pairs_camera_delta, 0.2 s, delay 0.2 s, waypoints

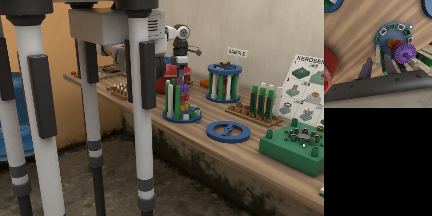R 85 -130 1491, 1 94 35, 15 34 -93, 34. Base. Camera 558, 0 -93 -35

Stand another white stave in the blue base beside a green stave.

position x=+0 y=-21 z=-8 | base forward=+0 left=+0 turn_left=+0.0
